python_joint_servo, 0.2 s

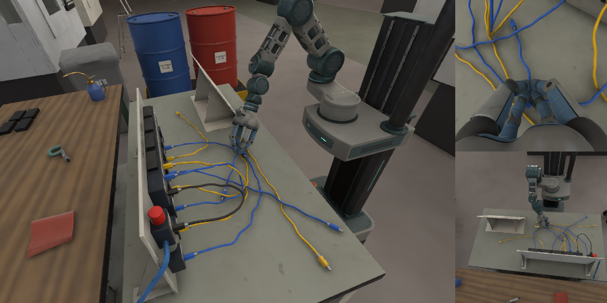R joints 95 -97 33 123 -24 -7 99, 487 -17 48, 47 42 -78, 6 -89 -44, 0, tips 0 -8 160, 10 0 160, 0 11 160, -11 0 160. Torso joints 582. Base. Camera 693 653 632, -18 -74 -65, -96 28 -6
arm.servo_j([1.667, -1.696, 0.581, 2.140, -0.416, -0.121, 1.725])
arm.gripper.move(0.000)
arm.move_thumb(0.000, -0.008, 0.160)
arm.move_index(0.010, 0.000, 0.160)
arm.move_middle(0.000, 0.011, 0.160)
arm.move_ring(-0.011, 0.000, 0.160)
torso.move(0.582)
base.move(0.000, 0.000, 0.000)

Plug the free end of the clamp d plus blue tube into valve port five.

arm.servo_j([1.732, -1.665, 0.597, 2.117, -0.466, -0.074, 1.642])
arm.move_thumb(0.000, 0.011, 0.148)
arm.move_index(-0.018, 0.000, 0.143)
arm.move_middle(0.000, -0.018, 0.143)
arm.move_ring(0.018, 0.000, 0.142)
torso.move(0.583)
